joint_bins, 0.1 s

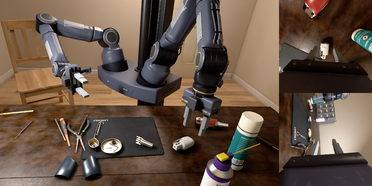R joints 20 68 44 103 83 29 -76, 480 139 127, 18 98 0, 0 0 100, 46. L joints 49 12 3 103 -15 47 -53, 326 514 70, 9 2 -100, 25 97 4, 54. Torso joints 403. Camera 842 681 454, -69 -55 -47, -64 76 6

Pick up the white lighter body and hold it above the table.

128 128 128 128 128 128 128 107 128 131 128 128 128 125 129 126 128
